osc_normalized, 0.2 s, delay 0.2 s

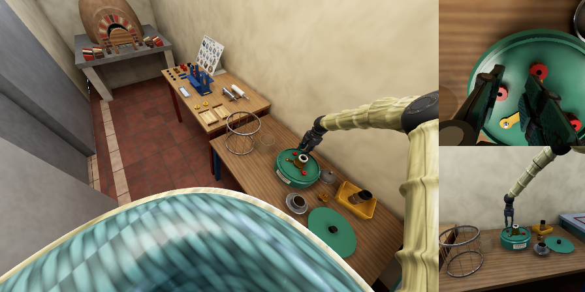R 883 6 852, -1 0 -100, -60 -80 1, 31. Base. Camera 106 48 1621, 46 40 -79, 66 -75 0

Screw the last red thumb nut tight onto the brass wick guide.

[-0.046, 0.061, 0.012, 0.007, 0.006, 0.604, 0.37, 0.000, 0.000, 0.000]
